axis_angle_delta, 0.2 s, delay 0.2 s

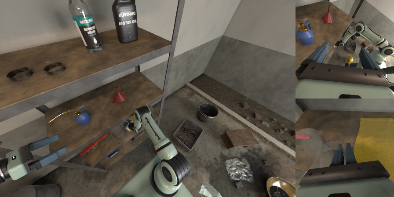R 523 -123 631, 74 30 -60, 38 -93 0, 13. L 334 182 1172, 18 -87 -45, -92 -31 23, 94. Camera 16 -47 1612, 50 -39 -77, -61 -79 0

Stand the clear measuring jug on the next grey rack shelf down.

right position: 0.2 0.0 -1.4; rotation: 0.99 0.07 -0.12 0.2; gripper: 0.0
